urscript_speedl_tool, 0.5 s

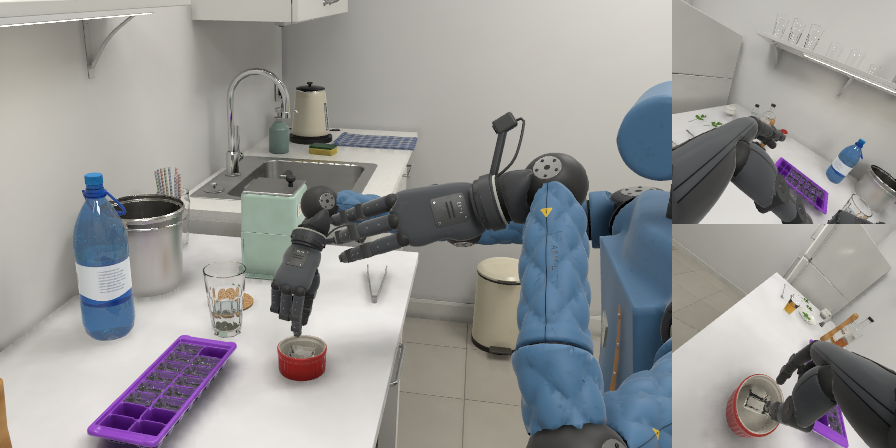R -61 576 1097, -6 100 -1, -38 -3 -92, 14, tips 17 25 123, 25 67 125, 6 44 75, -13 40 67. L 60 286 820, -47 49 73, 85 3 53, 96, tips 17 13 122, 29 -106 124, 6 -107 125, -18 -107 121. Camera 670, 0 33 94, 100 -1 0

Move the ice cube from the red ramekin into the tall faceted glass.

speedl(in_tool([0.012, -0.004, 0.075, 0.00, 0.02, 0.00]), a=5) # right
rq_move(219) # right
set_thumb([0.000, 0.000, 0.000]) # right
set_index([0.000, 0.000, 0.000]) # right
set_middle([0.000, 0.000, 0.000]) # right
set_ring([0.000, 0.000, 0.000]) # right
speedl(in_tool([0.000, 0.000, 0.000, 0.00, 0.00, 0.00]), a=5) # left
rq_move(0) # left
set_thumb([0.000, 0.000, 0.000]) # left
set_index([0.000, 0.000, 0.000]) # left
set_middle([0.000, 0.000, 0.000]) # left
set_ring([0.000, 0.000, 0.000]) # left
